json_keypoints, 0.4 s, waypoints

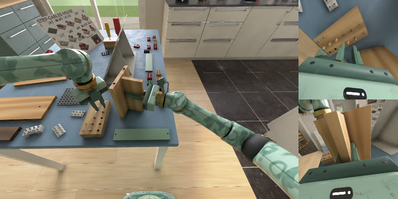R 527 84 123, 25 97 1, 97 -25 0, 15. L 483 216 88, 0 -1 -100, 72 -69 0, 22. Base. Head 0 50. Camera 190 0 481, 64 0 -77, 0 -100 0
{"right": {"points": [496.6, -32.0, 122.2, 510.1, 88.5, 122.9, 543.6, 79.8, 123.0]}, "left": {"points": [482.8, 217.0, 207.7, 497.7, 201.4, 87.8, 467.4, 230.5, 87.6]}, "base": [0.0, 0.0, 0.000], "head": [-0.001, 0.874]}

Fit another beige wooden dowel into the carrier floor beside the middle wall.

{"right": {"points": [496.8, -31.8, 121.2, 517.1, 86.9, 121.5, 536.5, 81.9, 121.6]}, "left": {"points": [482.3, 217.2, 171.4, 497.1, 201.6, 51.5, 466.8, 230.6, 51.3]}, "base": [0.2, 0.1, 0.000]}
